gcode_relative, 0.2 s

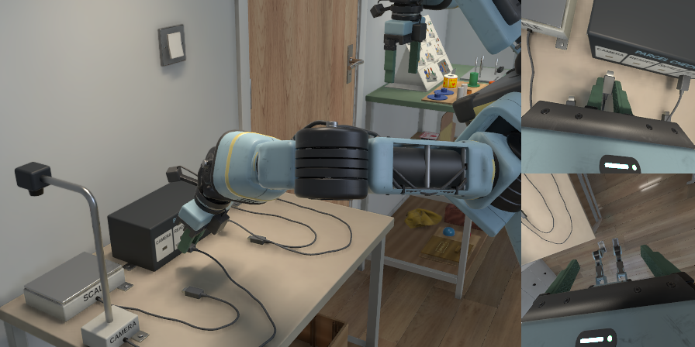R 423 -88 329, 0 0 -100, 0 -100 0, 110. L 597 455 64, 50 5 -87, 12 -99 1, 18. Base. Camera -157 1154 628, 58 -72 -38, -78 -62 -2

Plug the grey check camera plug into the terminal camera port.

T2 G91 G1 X11.8 Y8.5 Z-8.3 A0.2 B0.0 C-0.2 S0.0
